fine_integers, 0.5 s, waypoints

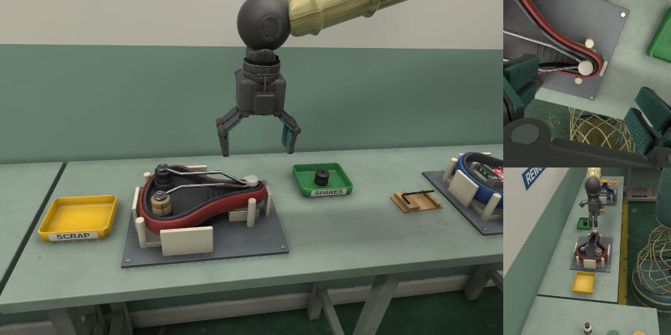R 625 187 168, -2 0 -100, -14 -99 0, 112. Camera 87 383 511, 78 -27 -56, -30 -95 5
62523,18698,16837,31328,-2173,-268,11198

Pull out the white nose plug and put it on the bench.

62832,18933,10865,31414,-2155,-71,5666
